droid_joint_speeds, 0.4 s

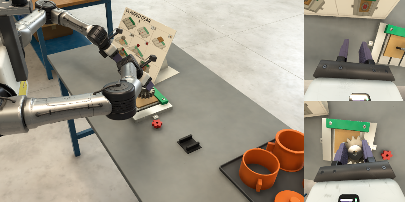R joints 91 5 -102 87 -120 58 61, 579 123 135, 49 30 -82, 53 -85 1, 40. L joints 85 74 -95 124 52 -73 -104, 486 386 140, 50 17 -85, 32 -95 1, 30. Torso joints 338. Base. Camera 329 -1018 936, 19 77 -61, 97 -23 0

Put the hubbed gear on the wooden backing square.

[-0.05, -0.27, 0.01, -0.32, 0.10, -0.10, -0.23, 0.69, 0.01, 0.00, 0.00, 0.00, 0.01, 0.00, 0.00, 0.68, -0.003, 0.000, 0.000, 0.000]
